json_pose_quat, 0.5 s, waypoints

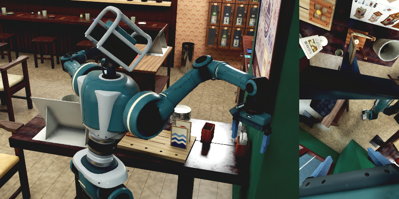R 257 -524 1202, 0 0 -100, 0 100 0, 110. L 393 586 1066, 1 0 -100, -62 78 0, 3. Base. Camera -639 -1062 1800, 58 70 -41, 78 -63 3
{"right": {"position": [0.257, -0.524, 1.202], "rotation": [0.002, 0.000, 1.000, 0.000], "gripper": 0.110}, "left": {"position": [0.393, 0.586, 1.066], "rotation": [0.003, -0.329, 0.944, -0.001], "gripper": 0.003}, "base": [0.000, 0.000, 0.000]}

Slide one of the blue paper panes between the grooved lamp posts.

{"right": {"rotation": [0.001, 0.000, 1.000, 0.000]}, "left": {"position": [0.393, 0.586, 1.054], "rotation": [0.003, -0.322, 0.947, 0.001], "gripper": 0.001}}
